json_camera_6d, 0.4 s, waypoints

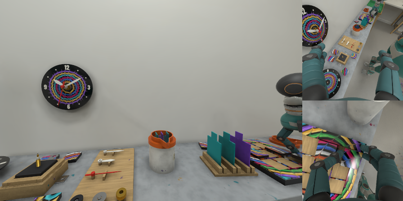R 517 170 326, 37 92 11, 48 -9 -88, 42, tips 0 -30 145, 12 26 146, -12 31 147. L -359 -119 167, 72 56 41, 52 -3 -86, 126, tips 0 75 145, 12 -74 147, -12 -74 147. Base. Camera 240, 0 -100 -5
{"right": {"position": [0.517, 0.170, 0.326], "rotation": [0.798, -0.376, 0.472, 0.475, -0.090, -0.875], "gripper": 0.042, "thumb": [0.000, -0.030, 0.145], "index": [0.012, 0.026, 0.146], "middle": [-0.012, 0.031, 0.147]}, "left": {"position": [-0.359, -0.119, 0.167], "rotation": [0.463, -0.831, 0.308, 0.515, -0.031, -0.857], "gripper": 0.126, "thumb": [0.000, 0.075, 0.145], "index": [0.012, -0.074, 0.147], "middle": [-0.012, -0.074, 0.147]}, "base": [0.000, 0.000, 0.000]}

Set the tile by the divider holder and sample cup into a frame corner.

{"right": {"position": [0.517, 0.181, 0.327], "rotation": [0.804, -0.370, 0.466, 0.470, -0.084, -0.878], "gripper": 0.027, "thumb": [0.000, -0.027, 0.145], "index": [0.012, 0.026, 0.146], "middle": [-0.012, 0.026, 0.146]}, "left": {"position": [-0.359, -0.119, 0.167], "rotation": [0.463, -0.831, 0.309, 0.515, -0.031, -0.857], "gripper": 0.126, "thumb": [0.000, 0.075, 0.145], "index": [0.012, -0.074, 0.147], "middle": [-0.012, -0.074, 0.147]}, "base": [0.000, 0.000, 0.000]}
